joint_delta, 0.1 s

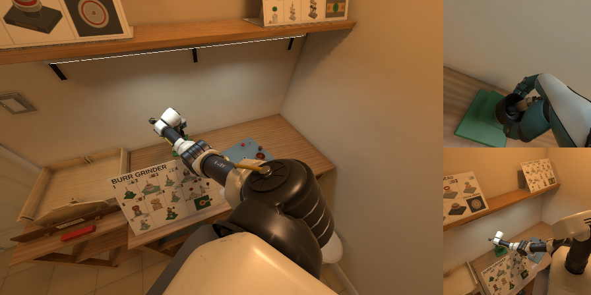R joints 49 15 34 -15 -56 44, 636 -460 149, -1 0 -100, 67 -74 0, 58, tips 15 12 124, 24 84 125, 7 85 125, -10 41 61, -21 40 55. Torso joints 442. Base. Head -55 49. Camera 39 -68 773, 38 -54 -75, -82 -58 0

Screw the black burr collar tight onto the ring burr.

R467532572658521261499t500500500i500500500m500499500r500500499l500500500 B500500500
